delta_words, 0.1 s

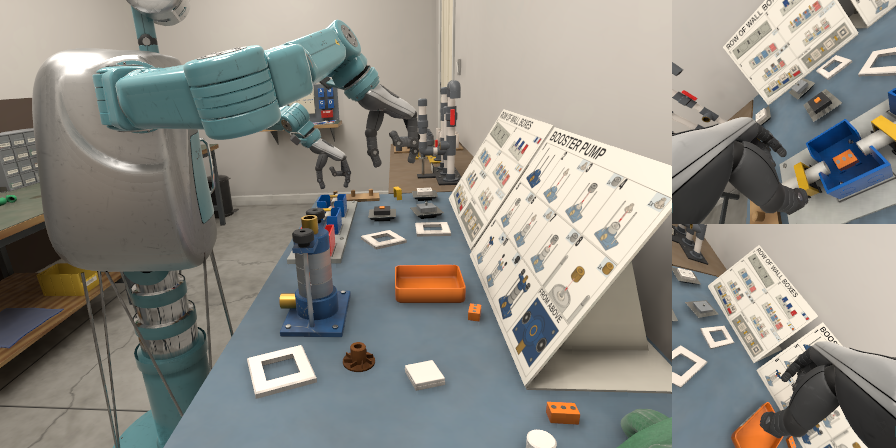R 100 149 815, 0 100 0, 98 0 22, 33, tips 15 13 124, 15 80 125, 6 44 74. L -26 298 1281, -2 100 -1, -100 -2 -8, 35, tips 15 -13 124, 15 -81 125, 6 -43 74. Base. Camera 382, -2 31 95, 100 7 0

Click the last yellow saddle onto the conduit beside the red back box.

R right 0t500500500m500500500 L up 2 ccw 9 tipleft 1t499500500i500500500m500500499 B500500500
